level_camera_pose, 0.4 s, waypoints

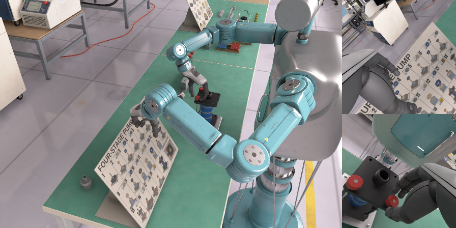R 123 786 1141, 0 100 -2, 87 -1 -50, 30, tips 15 25 125, 24 69 125, 6 70 125. L -81 675 782, 9 99 11, 79 0 -61, 44, tips 15 -6 124, 15 -87 125, 6 -44 74. Base. Camera 1783, 0 62 79, 100 0 0
R531696535500600498587499450030t500500500i500500500m500500500 L480669446509599511579500439044t500500500i500500500m500500500 B500500500

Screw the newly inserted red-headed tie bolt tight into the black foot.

R530698535500600500600500503031t499499500i500499500m500499500 L480669445509599511579500439044
